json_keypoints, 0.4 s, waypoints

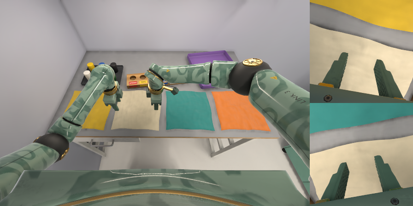R 468 -7 863, 0 -1 -100, -100 0 0, 44. L 461 196 867, 0 0 -100, 100 -1 0, 45. Base. Head 0 57. Camera 117 0 1417, 54 0 -84, 0 -100 0
{"right": {"points": [467.4, -5.7, 983.1, 499.6, -6.9, 863.2, 435.6, -6.9, 863.1]}, "left": {"points": [461.0, 196.4, 986.5, 493.9, 195.8, 866.7, 428.9, 196.3, 866.4]}, "base": [0.0, 0.0, 0.000], "head": [0.000, 1.001]}

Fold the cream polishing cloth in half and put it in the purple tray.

{"right": {"points": [466.9, -6.7, 978.3, 499.2, -7.8, 858.4, 435.2, -7.8, 858.2]}, "left": {"points": [469.3, 195.2, 984.9, 502.7, 194.6, 865.2, 437.8, 195.0, 864.7]}, "base": [-0.1, 0.0, 0.000]}
